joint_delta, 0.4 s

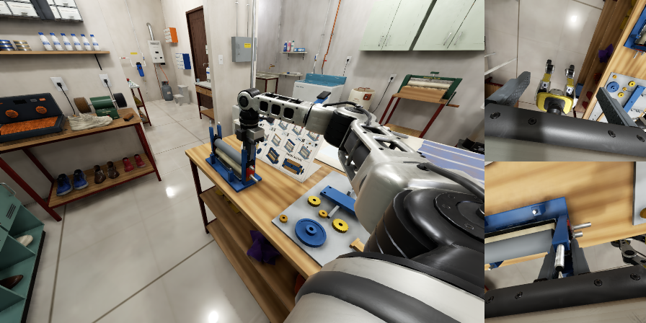R joints 86 59 -82 73 86 -95 107, 502 -420 159, -1 0 -100, -100 6 0, 19. L joints 151 -5 -127 42 -22 113 -139, 403 16 531, 0 0 -100, 0 -100 0, 110. Torso joints 463. Base. Head -40 34. Camera 108 -57 494, 63 -53 -56, -64 -77 0

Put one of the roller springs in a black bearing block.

R500500500500500500500511 B500500500
